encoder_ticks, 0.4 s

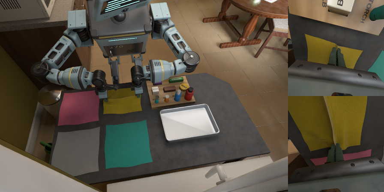R joints 109 43 -89 124 -105 88 -9, 413 -159 36, 0 0 -100, 100 0 0, 3. L joints 112 24 -92 115 77 -88 1, 414 53 36, 0 -1 -100, 100 -1 0, 3. Torso joints 294. Base. Camera 1055 3 925, -58 8 -81, 15 99 -1
3290,2539,1033,3460,857,3054,1946,3,3321,2324,999,3356,2921,1049,2057,3,294,0,0,2048

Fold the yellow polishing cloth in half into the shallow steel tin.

3350,2538,1077,3479,944,3107,1959,3,3378,2326,1041,3375,2997,1009,2072,3,295,0,0,2048
